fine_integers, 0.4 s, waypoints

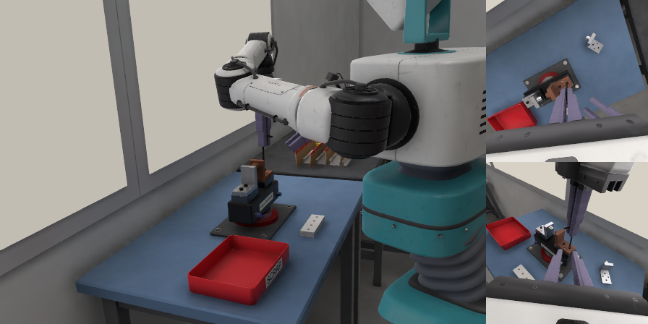R 487 -87 1049, 42 71 -57, 86 -51 0, 24. L 533 -22 1066, 0 0 -100, 11 -99 0, 4. Base. Camera -344 812 1355, 73 -63 -27, -66 -75 -6
48740,-8712,104917,-21209,-12079,-11041,2447,53316,-2241,106633,31348,1714,75,424,0,0,0

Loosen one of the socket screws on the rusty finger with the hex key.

48786,-8710,104898,-21264,-12121,-11114,2447,53937,-2148,106629,28640,-12830,49,38,33,0,-2
